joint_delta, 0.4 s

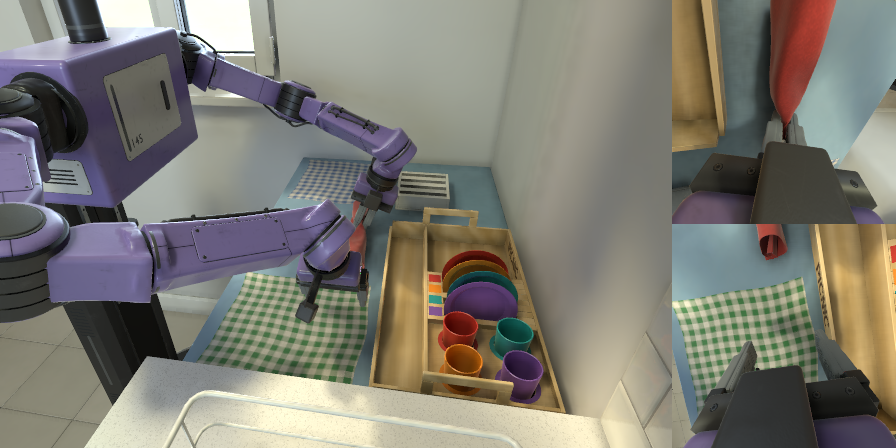R joints 80 53 83 98 -59 -69 -33, 512 -160 896, 0 43 -90, 100 -1 0, 85. L joints 63 22 108 67 -58 -126 -3, 518 126 858, -34 0 -94, -94 1 34, 10. Torso joints 791. Base. Camera 621 -717 1405, -16 83 -54, 98 17 -2

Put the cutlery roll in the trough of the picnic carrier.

R500500500500500501500500 L495467513435470508460497 B500500500
